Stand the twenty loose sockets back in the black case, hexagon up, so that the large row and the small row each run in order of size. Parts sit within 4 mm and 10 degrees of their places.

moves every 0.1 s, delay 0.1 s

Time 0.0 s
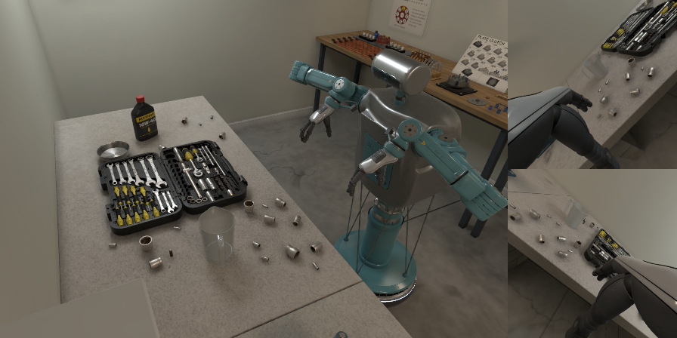C535 R566684576500600499407499464096t515488623i521606624m504606625e555643649 L592677483500600500593500536096t515512623i521394624m504394625e665662450

hold
Rm500498500
Ri498500500m500481499
Ri496500500m500456485
Ri495500500m501444462
Ri496500500m502456455
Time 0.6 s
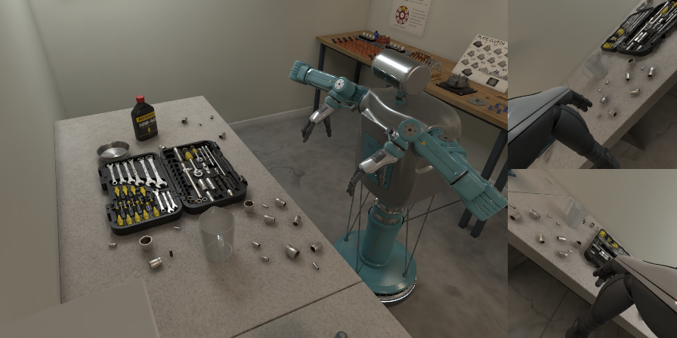C535 R566684576500600499407499464082t515488623i518606624m504564612e555643649 L592677483500600500593500536096t515512623i521394624m504394625e665662450

Rm502479467
Rm501495485
Rm501498493
Ri499497501m500500495
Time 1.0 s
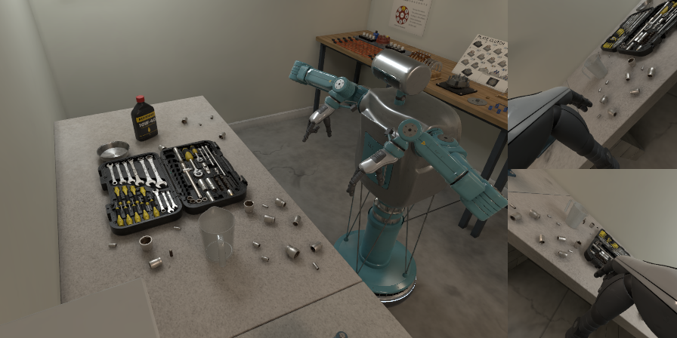C535 R566684576500600499407499464072t515488623i516605624m506544578e555643649 L592677483500600500593500536096t515512623i521394624m504394625e665662450

R497501505501501500500t500506501i500489501e502497506 L499498496502501501500
R491503512503502501500t500511501i500484501e505493513 L497494491504502502500
R485506520505504502500t500512501i500487500e505496519 L496490486508504502500
R480507527506506502500t500513500i500489500e505501523 L494487481510506503500
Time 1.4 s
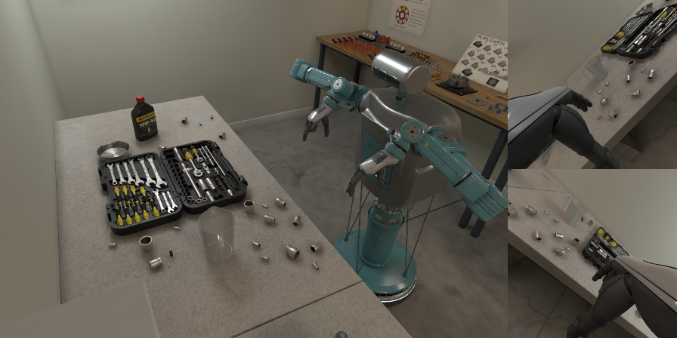C535 R563685581498600503406499467055t515497624i515590625m506544574e556641654 L591675480498600506595500533096t515512623i521394624m504394625e668662450

R476509533507507502500t500513500i500488500 L493485475512507504500
R473510538509507502500t500513500i500487500 L491483472514508504500
R471512541510508502500t500513500i500494500e510504530 L491481471516508504500
R469512541510508502500t500511500i500495500e512502529 L490482470516508504500
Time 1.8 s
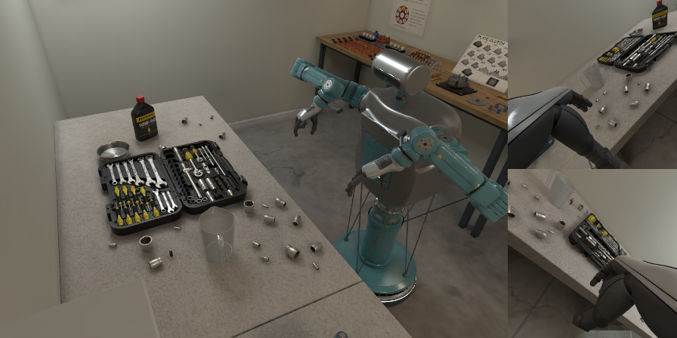C535 R552690596496599515403500477033t515512624i515577625m506544574e559644665 L588667470495596526598499522096t515512623i521394624m504394625e672663450

R469511541510508502500t500504500i500494500e511505526 L490482470516508503500
R470511541510508502500t501519497i502476495m500500497 L490482471516509502500
R470512541510508502500t500501500i500499500m501500500 L490482472515508502500
R469512541510508501500t501513498i501490498m500500499 L490484473514507501500
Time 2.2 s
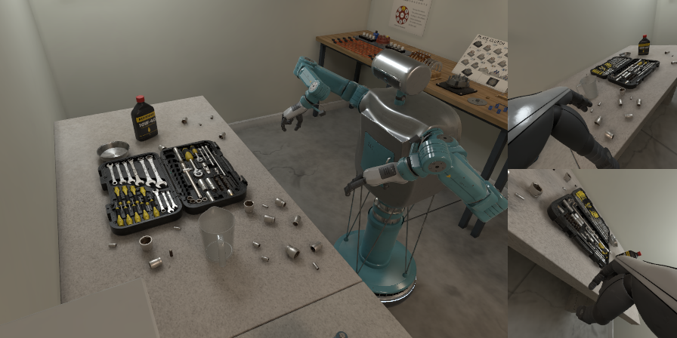C535 R539694614497595529401500488012t516526623i516562623m506543573e563648676 L584659459496587549600500509096t515512623i521394624m504394625e664663450

R469512541510508501500t500493501i499512502m500500502 L492486477512506501500
R469512541510508501500 L494489482510505501500
R470512541510508501500t499492501m500500501e508506512 L496493488506503500500
R470512541510508500500
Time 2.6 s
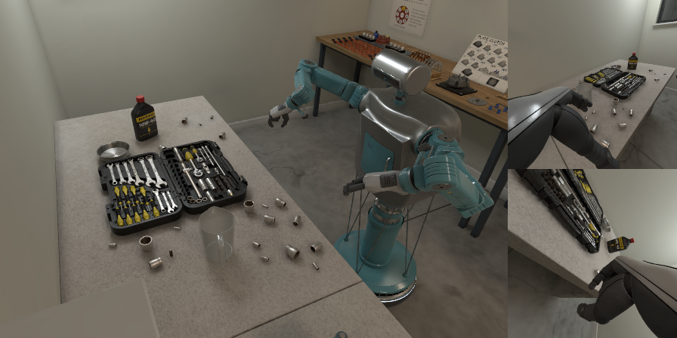C535 R526699632500590543400500500023t516520624i516573625m506543574e566653682 L581654451499579561600500501096t515512623i521394624m504394625e654660452

R470511540509508500500
R472510537509507500500 L500500500500500500500
R476509532508506500500 L500500499
R481507525506505500500
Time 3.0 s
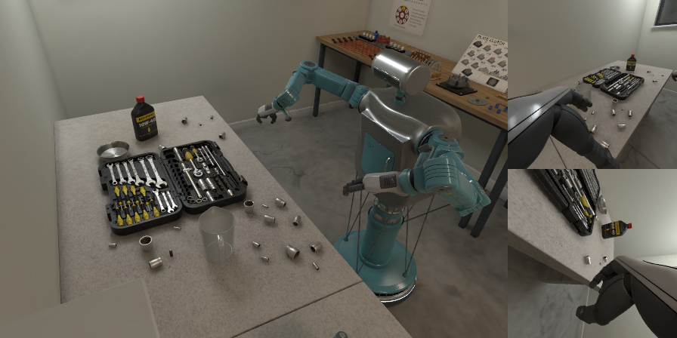C535 R514703648506584554401500511025t515519624i515574625m506543574e567656685 L581654451499579562600500501096t515512623i521394624m504394625e653660452

R488505516504503500500
R495502507
hold
hold
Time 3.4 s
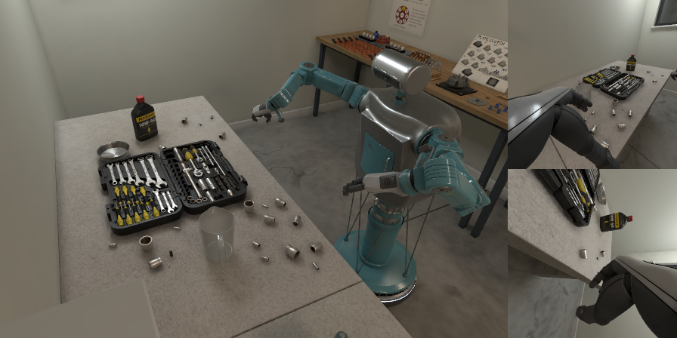C535 R511705652508582557401500514025t515519624i515574625m506543574e567656685 L581654451499579562600500501096t515512623i521394624m504394625e653660452

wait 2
B503500499
B512500495
L499501500 B525501490
B537501486
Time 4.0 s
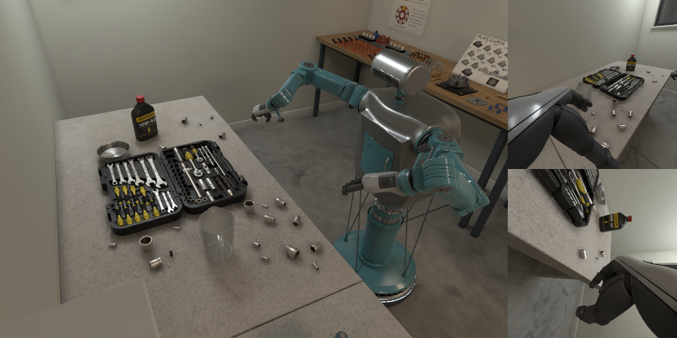C535 R509704652508582557401499515025t515519624i515574625m506543574e563656684 L578654451499579561600501500096t515512623i521394624m504394625e646660450

B547501483
B555501480
B560501477
B563501476
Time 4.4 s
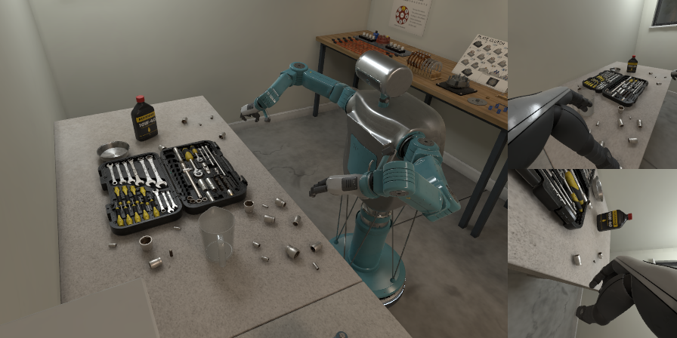C535 R492704653511582556402500520025t515519624i515574625m506543574e548656682 L549654448503579561600500495096t515512623i521394624m504394625e616660443

B563501476
B560501477
B555501479
B549501482
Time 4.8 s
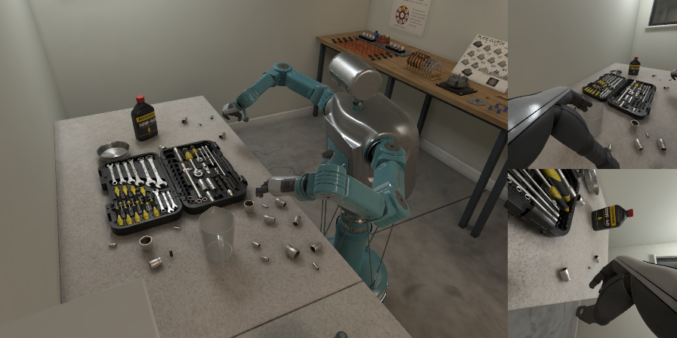C535 R471705656515582555404500527025t515519624i515574625m506543574e529656681 L513654447508579561599500487096t515512623i521394624m504394625e581660437

B540501485
B529500489
B517500494
hold
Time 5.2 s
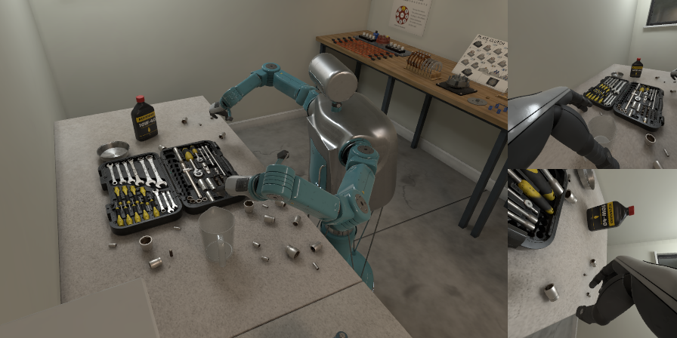C535 R459705658518582554405500531025t515519624i515574625m506543574e520656681 L492654448511579561599500483096t515512623i521394624m504394625e562660436

hold
hold
hold
hold
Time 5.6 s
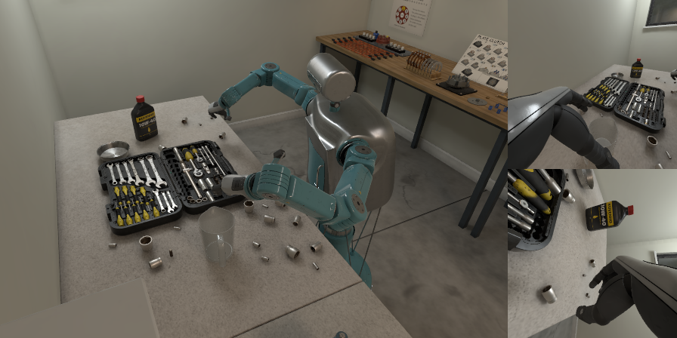C535 R459704658518582554405500531025t515519624i515574625m506543574e520656681 L492654448510579561599500483096t515512623i521394624m504394625e563660436

hold
hold
R500502500e500506501 L500501500
R499509499e497529502 L498508500e490516502
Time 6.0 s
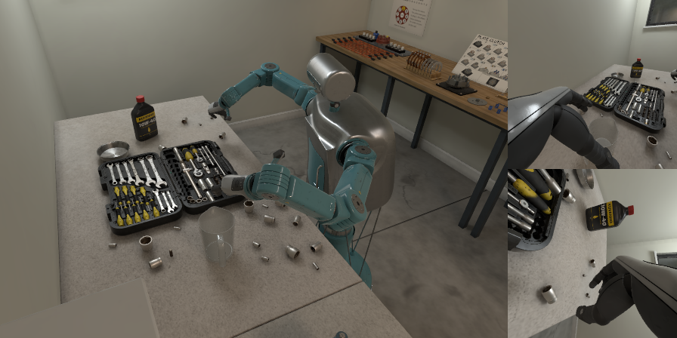C535 R459704658518582554405500531025t515519624i515574625m506543574e520657681 L492654448510579561599500483096t515512623i521394624m504394625e563660436

R499517499500500499500e495551503 L498517500e481532504
R499522500e495559502 L497523500500500499500e480538504
R500519501e495556500 L500519500e482534503
R501511501e497540500 L503510500e484525504
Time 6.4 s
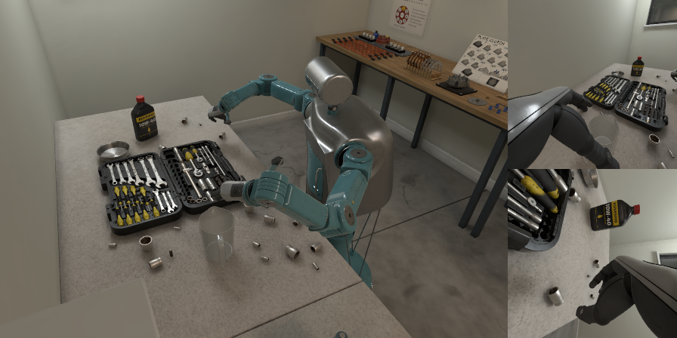C535 R458712658518582554405501531025t515519624i515574625m506543574e518679681 L491662448511579561599500483096t515512623i521394624m504394625e555674437

L503502500500500501500e488514504
R501498500500500501500
hold
hold
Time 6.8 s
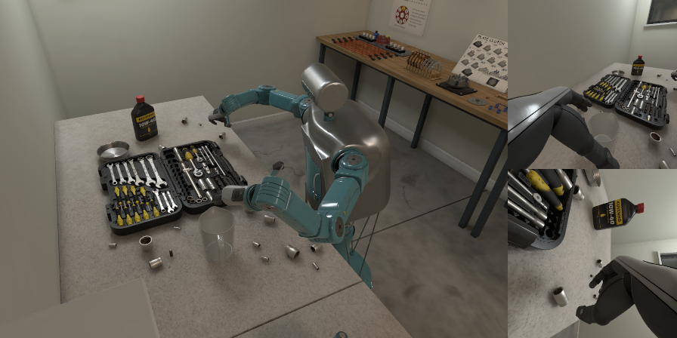C535 R459713658518582554405499531025t515519624i515574625m506543574e517684681 L492663448510579561599501484096t515512623i521394624m504394625e552678438

hold
R501494495502501499500t500501500e495481497
R504487490504502499500e492463495
R505478488504502499500e491454491 L500500500
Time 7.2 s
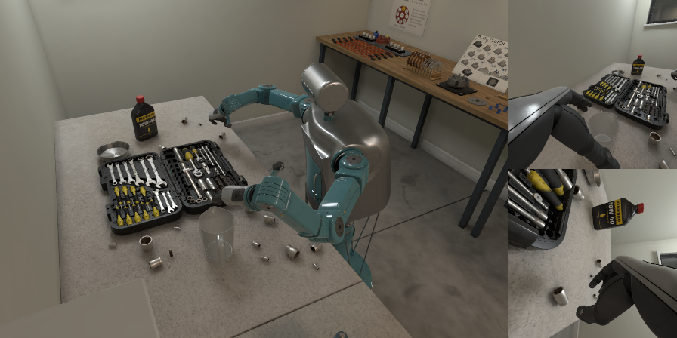C535 R459711657519581556405500532025t515519624i515574625m506543574e516676680 L492663448510579561599500483096t515512623i521394624m504394625e552677438

R504475487503500497500e493458490
R498485499499499497500e500475496
R493502514494499499500e511496509
R493516519494501501500e512508512
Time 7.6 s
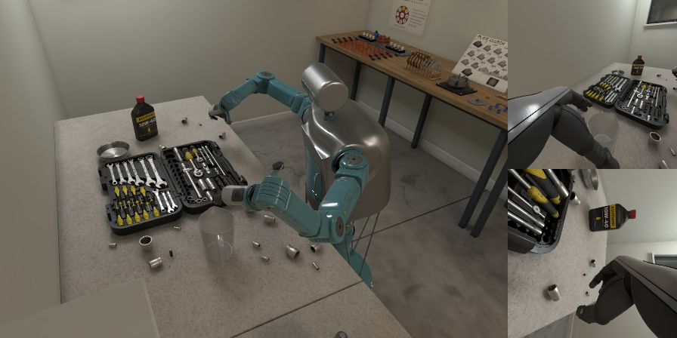C535 R460704654521579557405502532024t515520624i515574625m506543574e516666679 L492663448510579561599500483096t515512623i521394624m504394625e553677438

R497521513498503502500e507510508
R500520506501503502500e502508503
R501516502501502502500e501503501
R501511502e500502500
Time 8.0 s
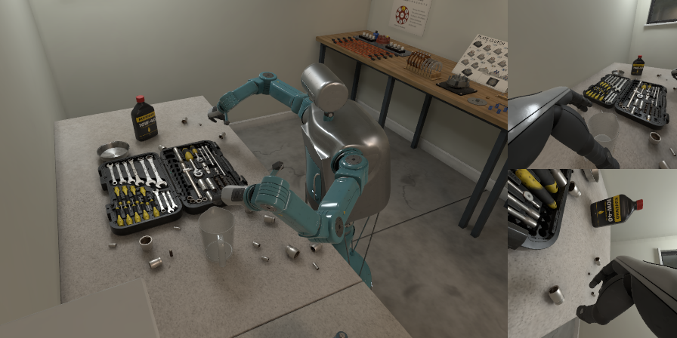C535 R459712659521582554406501535024t515520624i515574625m506543574e518669681 L492663448510579561599500483096t515512623i521394624m504394625e552677438

hold
hold
hold
hold
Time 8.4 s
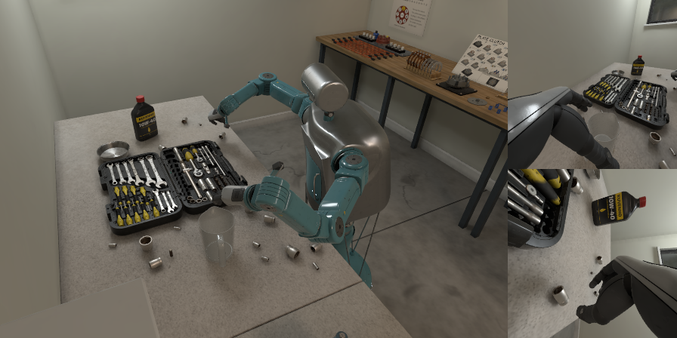C535 R459714660521582554407500536024t515520624i515574625m506543574e518669681 L492663448510579561599500483096t515512623i521394624m504394625e552678438

hold
R500508499
R500517499
R500524500
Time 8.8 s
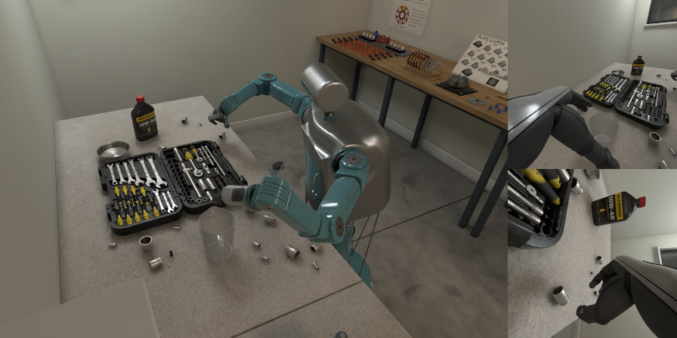C535 R459716659521582554407500536024t515520624i515574625m506543574e517670681 L492663448510579561599500483096t515512623i521394624m504394625e552678438

R500526500
R500523500
R500518500
R500514500
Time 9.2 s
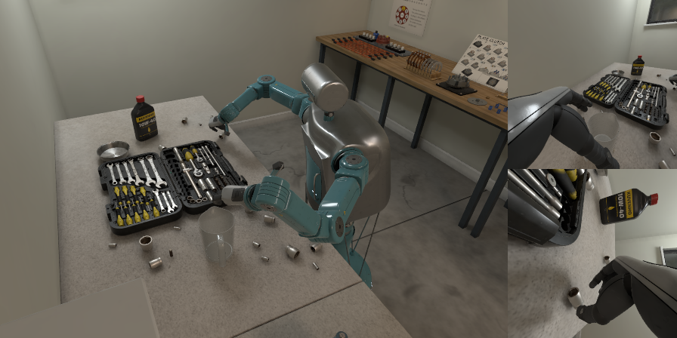C535 R459726659521582554406500535024t515520624i515574625m506543574e517673681 L492663448510579561599500483096t515512623i521394624m504394625e552678438

R500511500
R500508500
R500506500
R500505500
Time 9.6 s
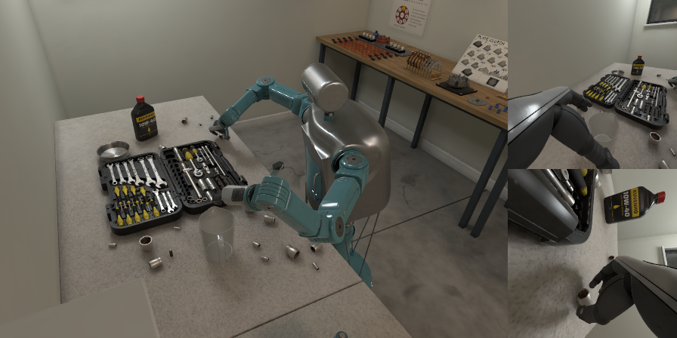C535 R459730659521582554406500535024t515520624i515574625m506543574e516675681 L492663448510579561599500483096t515512623i521394624m504394625e552678438

R500503500
R500502500
hold
Rt500505500i500496500
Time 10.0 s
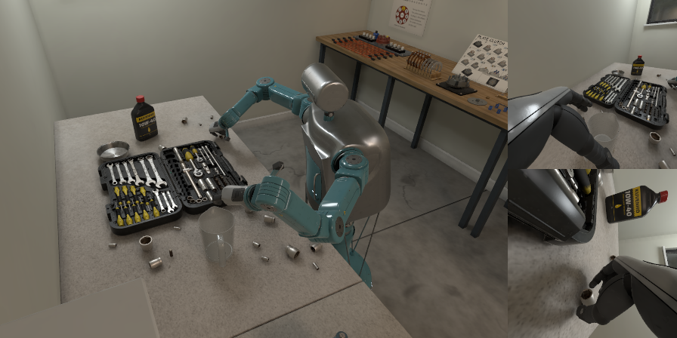C535 R459732659521582554406500535024t515520624i515574625m506543574e516675681 L492663448510579561599500483096t515512623i521394624m504394625e552678438

hold
Ri500496500
Rt500504500i500496500
Rt500504500i500496500
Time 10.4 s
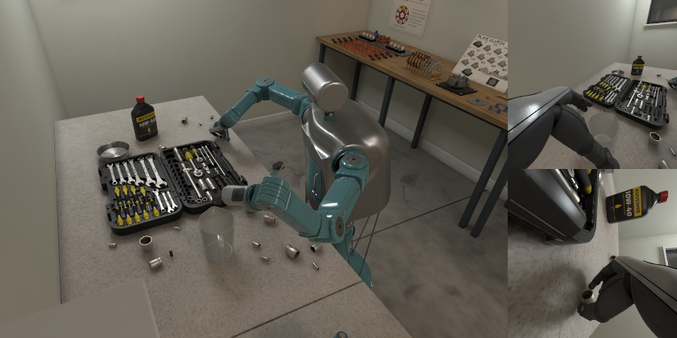C535 R459732659521582554406500535017t515525624i516570625m506543574e516675681 L492663448510579561599500483096t515512623i521394624m504394625e552678438

Ri500496500
Rt500504500i500496500
Rt500504500i500496500
Rt500504500i500496500
Rt500504499i500495499m500500499
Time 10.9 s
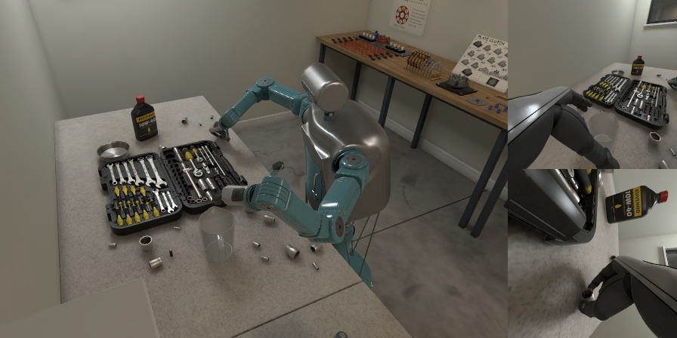C535 R459732659521582554406500535011t515529625i515566626m506543574e516675681 L492663448510579561599500483096t515512623i521394624m504394625e552678438

Rt500510497i501490497m500500497
Rt501515495i502485495
Rm500500497
Rt501516495i502485495m500500497
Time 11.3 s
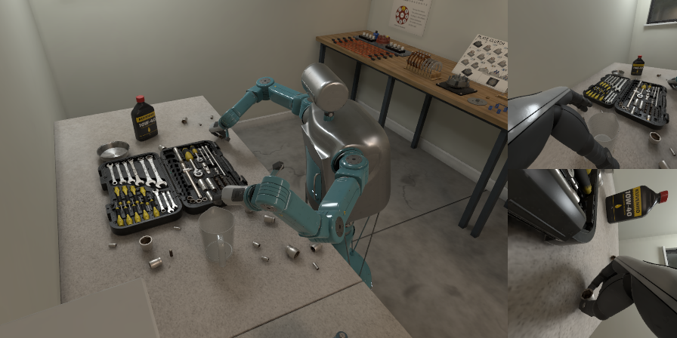C535 R459732659521582554406500535009t515530624i515564625m506544571e516675681 L492663448510579561599500483096t515512623i521394624m504394625e552678438

Rm500500497
Rm500500497
Rm500500497
R500499500
R500495500m500500497
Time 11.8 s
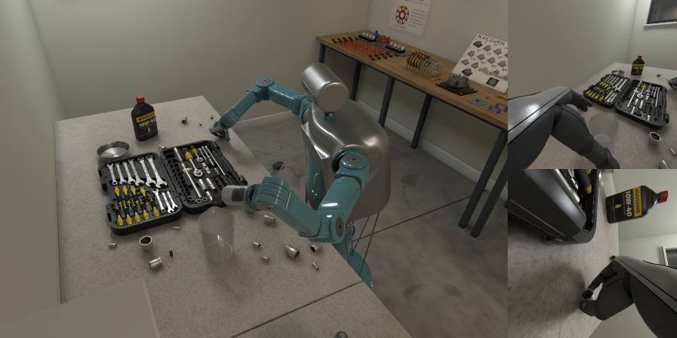C535 R459732659521582554406500535009t515530624i515564625m507544567e516675681 L492663448510579561599500483096t515512623i521394624m504394625e552678438

R500491499499501501500
R499485498m500500497
R498479496
R496472492497500501500e498488497
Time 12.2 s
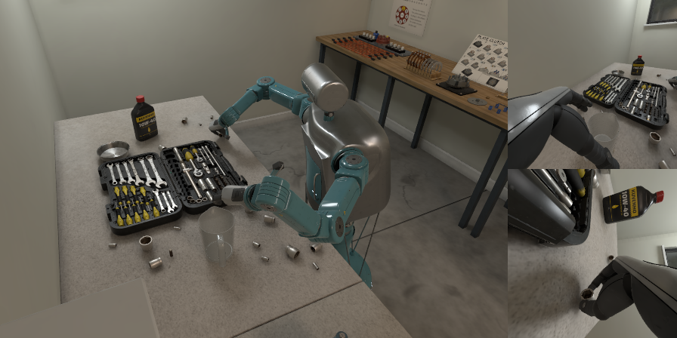C535 R458727659520582553407500536009t515530624i515564625m507544564e516673681 L492663448510579561599500483096t515512623i521394624m504394625e552678438

R492466487494500503500m500501499
R485466479490500505500
R478471472486500507500
R474478468484500508500
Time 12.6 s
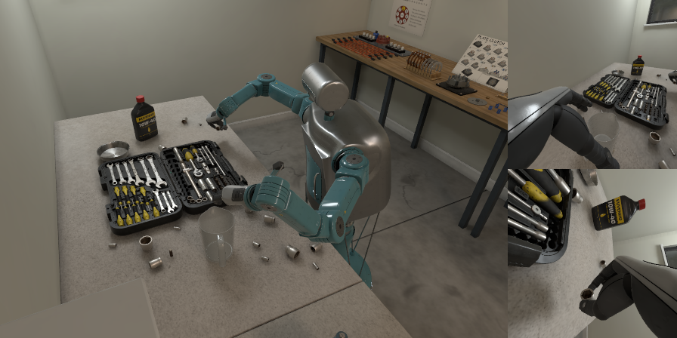C535 R454714652516589543407499536010t515530624i515564625m507545563e514668678 L492663448510579561599500483096t515512623i521394624m504394625e553678438

R473484466484500508500
R473487465484501508500
R474489464483501509500e488494486
R477491463483502509500
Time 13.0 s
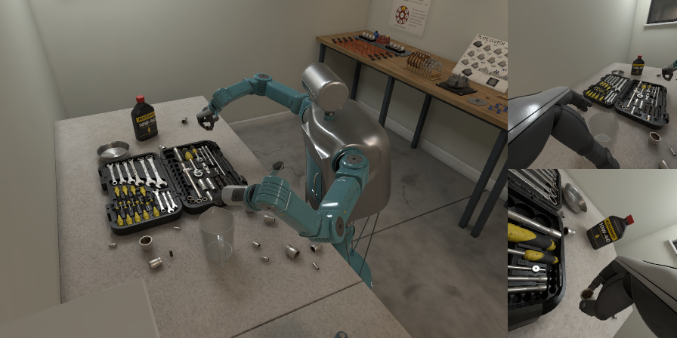C535 R442708636506598521407497538010t515530624i515564625m507545563e509667672 L492663448510579561599500483096t515512623i521394624m504394625e553678438

R479491461484503509500
R482493459484504508500
R484495457484504508500
R488496455484505508500
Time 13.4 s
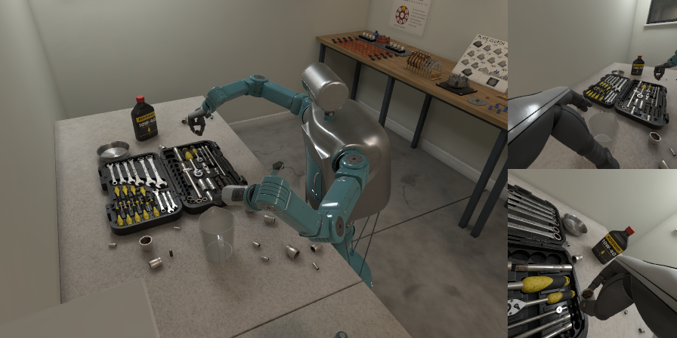C535 R433705618495600497410496543010t515530624i515564625m507545563e503667665 L492663448510579561599500483096t515512623i521394624m504394625e552677438

R491497453484506508500
R494498452485506508500e488503481
R497500451485507509500e488503479
R500501450485508509500e488506478
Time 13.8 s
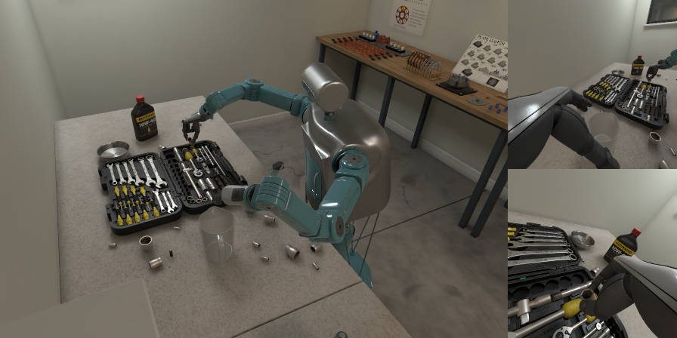C535 R430703598482595476414497551010t515530624i515564625m507545563e498669657 L492663448510579561599500483096t515512623i521394624m504394625e552678438

R503502449485508509500e488509476
R505504449486508509500e488509473
R506504449487508509500e488509468
R508506449487509510500e489511465
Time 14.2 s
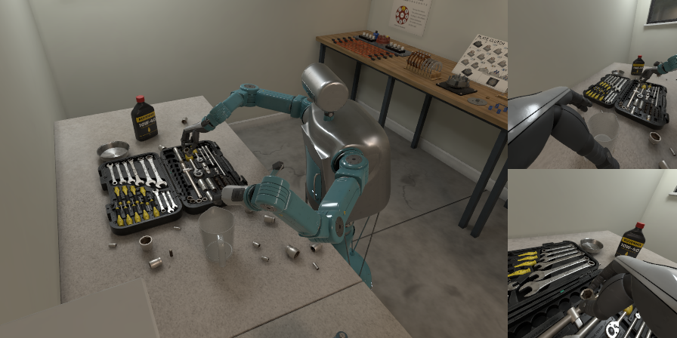C535 R431704576467585459421498561010t515530624i515564625m507545563e493672645 L492663448510579561599500483096t515512623i521394624m504394625e552678438

R508508450487509510500e490513462
R508510451488509511500e492515459
R507511453489508511500e495517459
R506512460490506510500e498516464
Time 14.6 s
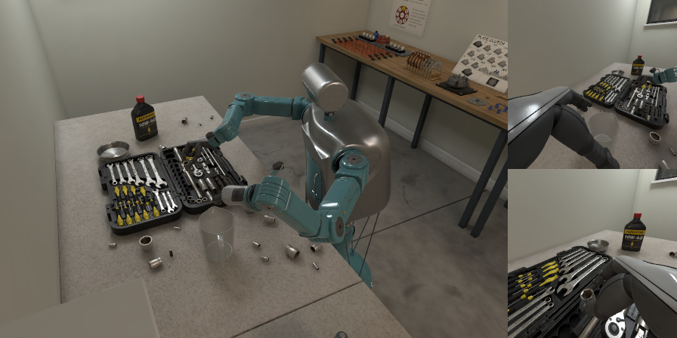C535 R433707554450571451429499571010t515530624i515564625m507545563e490678628 L492663448510579561599500483096t515512623i521394624m504394625e552678438

R504514469492505508500e500516470
R502514479495504506500e501519478
R501512485496502504500e502521484
R500510490497501503500e502516489
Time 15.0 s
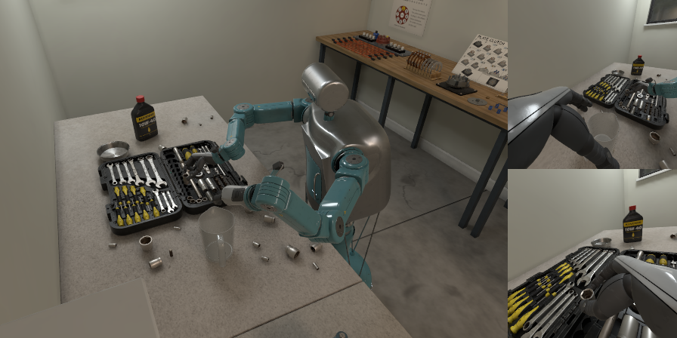C535 R435712542439560448434500575010t515530624i515564625m507545563e491686618 L492663448510579561599500483096t515512623i521394624m504394625e552678438

R500508493498501502500e502510492
R500505496
R500502498
hold
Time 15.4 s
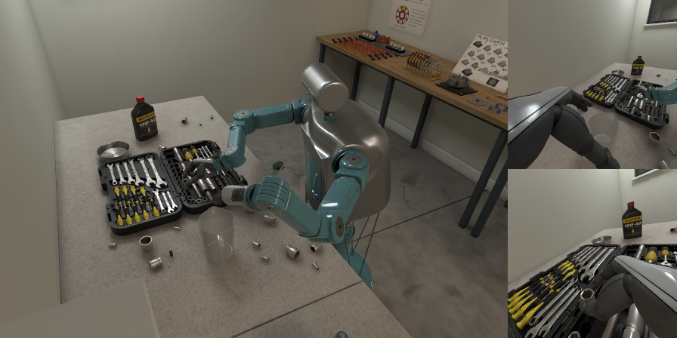C535 R435715539437557447435500576010t515530624i515564625m507545563e491689616 L492663448510579561599500483096t515512623i521394624m504394625e552678438

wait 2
R500501501
R500503500
R500505500e502509500
R500506500e503512500
